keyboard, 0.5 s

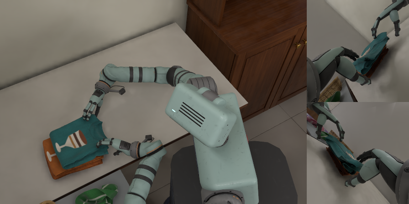R -247 1271 869, -29 74 -60, -32 -67 -67, 70, tips 12 -2 105, 18 80 106, 3 80 106. L -170 1272 715, -66 74 11, 73 67 -13, 71, tips 13 2 104, 18 -81 105, 4 -80 105. Base. Camera 1331, 1 80 60, 100 -1 0

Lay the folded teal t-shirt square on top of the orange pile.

R> a3 f1 s10 k1 j1 x4 thumb 0 2 0 index 0 -1 1 middle 0 -1 0 L> a8 f1 w2 j1 x2 thumb 0 -1 0 index 0 2 0 middle 0 1 0
